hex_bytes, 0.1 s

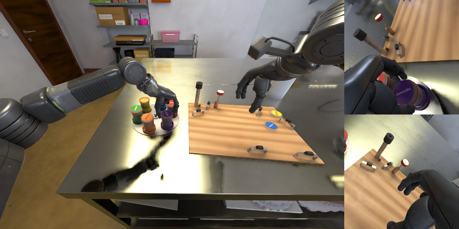R 237 218 321, 0 100 0, 0 0 100, 61, tips 15 9 124, 24 85 125, 6 84 125, -10 40 66, -21 39 59. L -22 330 397, 0 100 -2, -87 -1 -50, 46, tips 15 -14 124, 25 -75 125, 6 -76 125, -10 -43 56, -22 -42 51. Base. Head 0 30. Camera 416, 0 65 76, 100 0 0

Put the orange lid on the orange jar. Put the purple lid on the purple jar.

8008008008008008005C88008008008008008008008008008008008008008008007FF8027F680080080078A800800800800800800800800800800800800800800800800800800800800
